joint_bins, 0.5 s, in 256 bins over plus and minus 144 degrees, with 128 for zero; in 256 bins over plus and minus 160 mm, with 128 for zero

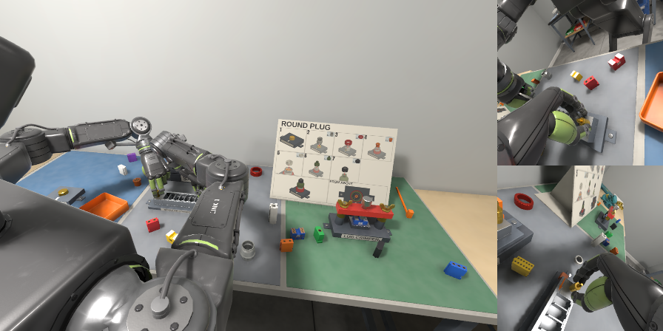R joints 84 -12 -91 58 61 -116 137, 514 40 948, 0 0 -100, 31 -95 0, 15, tips 14 31 124, 24 61 125, 8 62 126, -10 43 56, -22 41 51. L joints 83 45 -87 78 123 -87 -93, 468 211 946, 0 -1 -100, 54 84 0, 13, tips 19 -32 125, 24 -62 126, 4 -59 125, -10 -42 56, -22 -42 51. Torso joints 433. Base. Camera -27 -326 1463, 79 31 -52, 37 -93 2

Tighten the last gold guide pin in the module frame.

128 128 128 128 128 128 128 64 129 128 128 128 129 128 127 129 128 128 126 133 128 127 133 128 128 128 128 128 128 128 63 126 130 128 128 127 128 129 126 128 128 129 133 128 130 132 128 128 128 128
